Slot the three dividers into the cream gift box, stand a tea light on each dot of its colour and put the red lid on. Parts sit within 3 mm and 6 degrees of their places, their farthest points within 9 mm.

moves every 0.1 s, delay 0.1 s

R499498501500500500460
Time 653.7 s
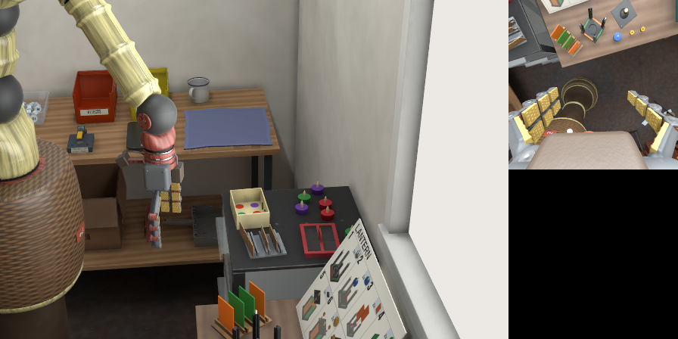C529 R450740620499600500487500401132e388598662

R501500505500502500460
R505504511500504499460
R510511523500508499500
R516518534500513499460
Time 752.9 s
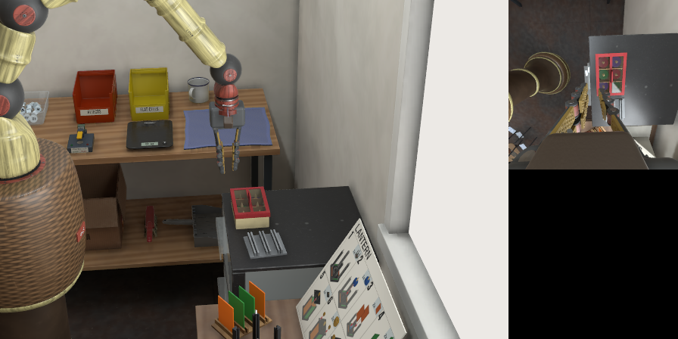C529 R483764736500600500599500511022e416615714

done
